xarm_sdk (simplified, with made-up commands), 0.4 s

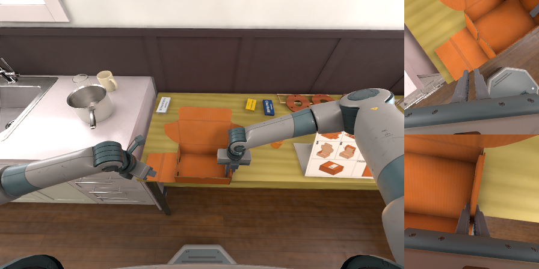R 496 -123 826, 0 2 -100, -3 -100 -2, 10. L 456 210 913, 27 -20 -94, -49 -87 4, 15. Base. Head 0 52. Camera 129 1 1585, 61 0 -79, 0 -100 0
right.set_servo_cartesian([496.2, -122.6, 826.4, -178.9, 0.0, -1.9])
right.set_gripper_position(64)
left.set_servo_cartesian([455.7, 209.9, 913.2, 177.4, -19.2, -28.2])
left.set_gripper_position(97)
base.move(0.0, 0.0, 0.0)
head.move(0.0, 51.9)

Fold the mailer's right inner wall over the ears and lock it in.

right.set_servo_cartesian([496.2, -123.8, 820.8, -179.4, 0.1, -2.4])
right.set_gripper_position(44)
left.set_servo_cartesian([428.6, 241.5, 900.0, 163.1, -23.1, 3.9])
left.set_gripper_position(1)
base.move(-0.1, 0.0, 0.0)
